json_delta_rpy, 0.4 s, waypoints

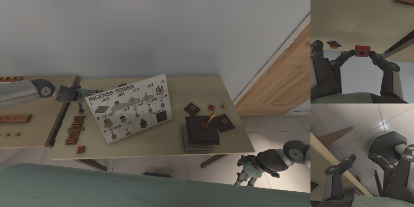R 262 -420 5, 0 1 -100, -96 28 0, 30, tips 0 -25 145, 23 101 131, 0 23 146, -23 100 131. L 565 454 123, 56 10 -82, -19 98 -1, 33, tips 0 26 145, 23 -93 136, 0 -25 147, -23 -93 136. Base. Camera 125 7 742, 57 5 -82, 9 -100 0

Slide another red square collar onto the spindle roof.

{"right": {"position": {"x": 0.2, "y": 0.1, "z": 0.0}, "grip": 0.24, "thumb": {"thumb_x": 0.0, "thumb_y": 0.3, "thumb_z": 0.0}, "index": {"index_x": 0.0, "index_y": 2.2, "index_z": -2.1}, "middle": {"middle_x": 0.0, "middle_y": 0.4, "middle_z": 0.2}, "ring": {"ring_x": 0.0, "ring_y": 3.2, "ring_z": -3.1}}, "left": {"position": {"x": -5.8, "y": -29.6, "z": 143.8}, "rotation": {"roll": -0.2, "pitch": 1.3, "yaw": -8.9}, "grip": 0.14, "thumb": {"thumb_x": 0.0, "thumb_y": -2.8, "thumb_z": -0.6}, "index": {"index_x": 0.0, "index_y": -0.1, "index_z": -0.1}, "middle": {"middle_x": 0.0, "middle_y": 4.6, "middle_z": -1.3}, "ring": {"ring_x": 0.0, "ring_y": -0.2, "ring_z": -0.2}}}
